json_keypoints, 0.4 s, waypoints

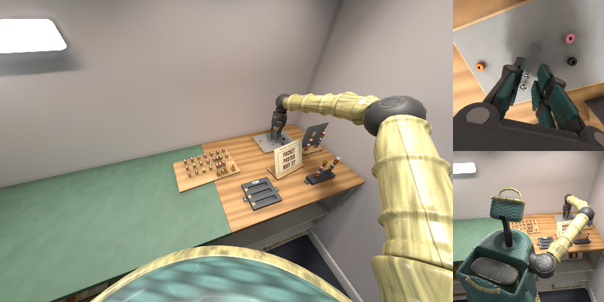R 970 -193 67, 1 0 -100, -10 -99 0, 22. Base. Camera 132 11 669, 73 10 -68, 14 -99 0
{"arm": {"points": [969.2, -192.9, 186.5, 972.2, -172.0, 66.5, 967.8, -213.9, 66.5]}, "base": [0.0, 0.0, 0.000]}

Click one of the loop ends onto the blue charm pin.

{"arm": {"points": [968.9, -193.0, 155.7, 971.9, -172.1, 35.7, 967.4, -214.0, 35.7]}}
